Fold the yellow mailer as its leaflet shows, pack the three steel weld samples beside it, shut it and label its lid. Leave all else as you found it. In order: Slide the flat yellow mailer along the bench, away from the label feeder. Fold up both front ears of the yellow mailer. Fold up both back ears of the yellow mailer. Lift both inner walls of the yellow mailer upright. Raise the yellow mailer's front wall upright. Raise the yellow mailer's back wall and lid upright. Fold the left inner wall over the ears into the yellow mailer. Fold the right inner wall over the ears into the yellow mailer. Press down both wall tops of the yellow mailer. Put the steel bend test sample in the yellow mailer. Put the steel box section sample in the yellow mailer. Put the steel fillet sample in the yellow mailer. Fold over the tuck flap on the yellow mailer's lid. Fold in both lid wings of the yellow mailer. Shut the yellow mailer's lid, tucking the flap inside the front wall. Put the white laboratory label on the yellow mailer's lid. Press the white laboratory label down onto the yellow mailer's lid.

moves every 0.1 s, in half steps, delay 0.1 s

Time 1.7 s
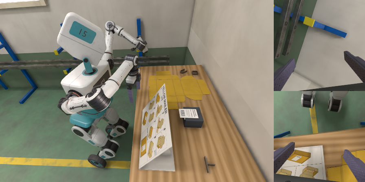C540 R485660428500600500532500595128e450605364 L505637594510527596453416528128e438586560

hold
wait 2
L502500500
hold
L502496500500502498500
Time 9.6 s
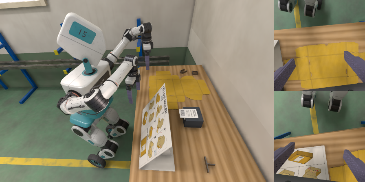C540 R485660426500600500534500594128e448605363 L509638487500600500501500600128e478600550

B500500464
L500500498 B500500457
R499500498 B500500451
B500500446
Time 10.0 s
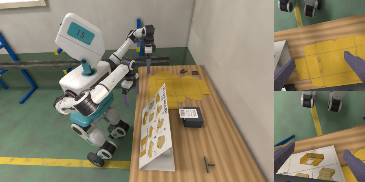C540 R481660416500600500545500589128e437605358 L512638474500600500513500599128e488600540

B500500440
B500500435
B500500431
L500500498 B500500427
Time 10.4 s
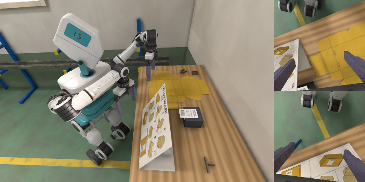C540 R472660400500600500561500579128e419605352 L514638452500600500531500595128e501600522

B500500424
B500500421
B500500419
B500500417
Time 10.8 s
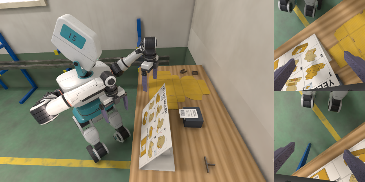C540 R457660384500600500578500563128e395605349 L510638424500600500552500585128e514600496

B500500416
B500500416
B500500417
B500500418
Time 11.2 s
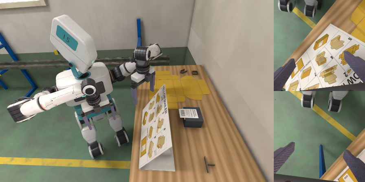C540 R437660371500600500591500541128e368605353 L499638396500600500572500569128e521600465

B500500419
B500500422
B500500425
R500500500 B500500429
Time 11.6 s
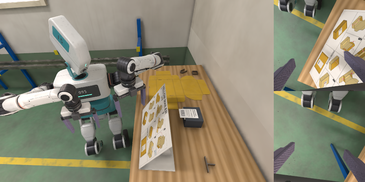C540 R416660364500600500598500518128e344605363 L481638373500600500587500550128e519600434

B500500432
B500500437
B500500442
B500500448
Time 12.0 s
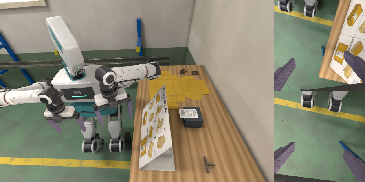C540 R397660362500600500600500498128e326605375 L463638358500600500595500532128e512600409

B500500454
L501500502 B500500461
B500500467
R502500500 B500500474
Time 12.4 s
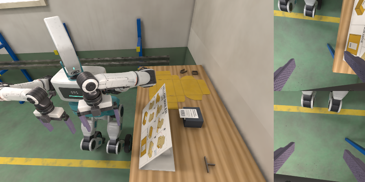C540 R384660362500600500599500485128e315605386 L450638350500600500598500519128e505600393

B500500481
B500500488
L502500500
B495500499
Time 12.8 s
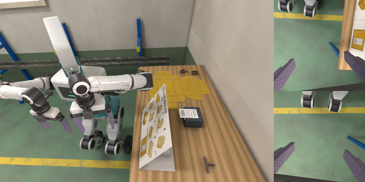C540 R380660363500600500598500480128e311605391 L444638347500600500599500513128e501600387

B487500500
R501498502 B476500500
R501498502 B467500500
B459500499
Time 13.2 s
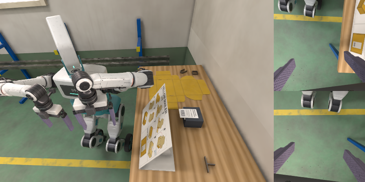C540 R381660370500600500598500480128e313605396 L446638354500600500599500514128e502600392

B451500499
B445500500
B440500500
B436500499
